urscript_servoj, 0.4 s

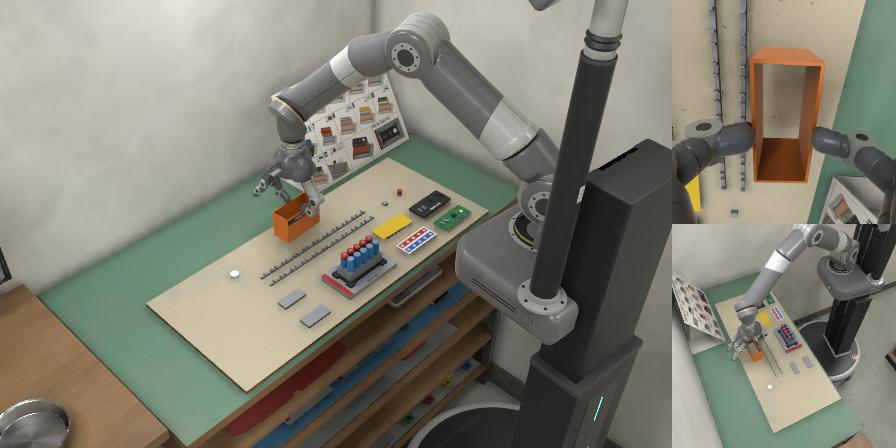R joints -25 46 -6 88 -9 54 -7, 637 219 116, 0 0 -100, 99 17 0, 44, tips 0 -35 158, 30 114 166, 0 32 160, -30 113 166. Torso joints 859. Base. Camera -597 1073 1278, 61 -48 -63, -63 -78 0
servoj([-0.4324, 0.8031, -0.0976, 1.5330, -0.1576, 0.9461, -0.1167])
rq_move(182)
set_thumb([0.000, -0.035, 0.158])
set_index([0.030, 0.114, 0.166])
set_middle([0.000, 0.032, 0.160])
set_ring([-0.030, 0.113, 0.166])
set_torso([0.859])
set_base([0.000, 0.000, 0.0000])

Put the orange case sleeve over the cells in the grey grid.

servoj([-0.4948, 0.5212, -0.1155, 1.8679, -0.1547, 0.8820, -0.0311])
rq_move(207)
set_thumb([0.000, -0.028, 0.156])
set_index([0.030, 0.113, 0.166])
set_middle([0.000, 0.022, 0.156])
set_ring([-0.030, 0.105, 0.171])
set_base([0.000, 0.000, 0.0002])
